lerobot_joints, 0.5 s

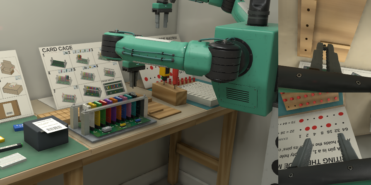R joints 122 41 -112 68 -68 99 -143, 684 -363 347, -1 0 -100, 21 98 0, 50. L joints 92 10 -97 79 -88 84 -123, 628 -36 89, 1 0 -100, 21 98 0, 8. Torso joints 569. Base. Camera -332 1298 549, 54 -79 -29, -82 -58 3
{"right_j1.pos": 122.4, "right_j2.pos": 40.7, "right_j3.pos": -111.6, "right_j4.pos": 68.4, "right_j5.pos": -68.0, "right_j6.pos": 99.5, "right_j7.pos": -142.9, "right_grip.pos": 46, "left_j1.pos": 91.6, "left_j2.pos": 10.1, "left_j3.pos": -96.7, "left_j4.pos": 78.9, "left_j5.pos": -88.1, "left_j6.pos": 83.6, "left_j7.pos": -123.5, "left_grip.pos": 7, "t1.pos": 569.0, "forward.pos": 0.0, "left.pos": 0.0, "turn_left.pos": 0.0}

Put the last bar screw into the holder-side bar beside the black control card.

{"right_j1.pos": 122.4, "right_j2.pos": 40.7, "right_j3.pos": -111.4, "right_j4.pos": 68.2, "right_j5.pos": -68.1, "right_j6.pos": 99.7, "right_j7.pos": -143.1, "right_grip.pos": 46, "left_j1.pos": 95.7, "left_j2.pos": 25.8, "left_j3.pos": -95.7, "left_j4.pos": 100.2, "left_j5.pos": -86.0, "left_j6.pos": 85.7, "left_j7.pos": -118.2, "left_grip.pos": 0, "t1.pos": 566.7, "forward.pos": 0.0, "left.pos": 0.0, "turn_left.pos": 0.0}
